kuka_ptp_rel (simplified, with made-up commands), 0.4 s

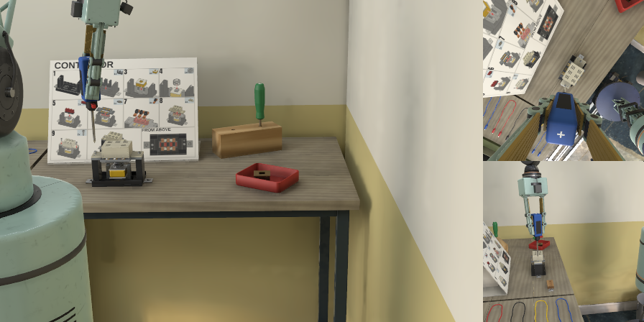R joints 57 32 110 13 43 -131, 446 -546 250, 9 14 -99, -90 44 -2, 41. Torso joints 167. Base. Camera -1022 542 637, 63 -71 -31, -75 -66 -2

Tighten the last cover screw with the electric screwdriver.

PTP_REL {A1 0.11, A2 1.26, A3 0.83, A4 0.55, A5 -2.04, A6 -0.85}
GRIP(25.1)
